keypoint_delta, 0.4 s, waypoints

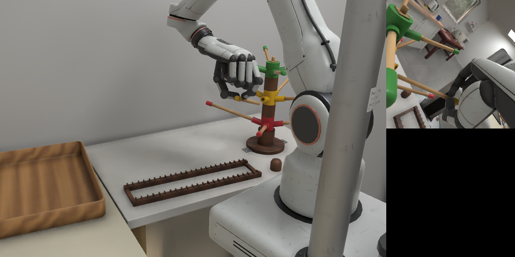R 138 398 1104, 16 94 -31, 83 -30 -47, 0, tips 24 53 155, 27 78 157, 9 64 89, -15 61 79, -31 60 72. Base. Camera 617, 1 40 92, 100 -2 0

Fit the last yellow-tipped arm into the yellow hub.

R499500498502503508509500504t501504498i501496498m500499501r500500501l501500500 B500500500
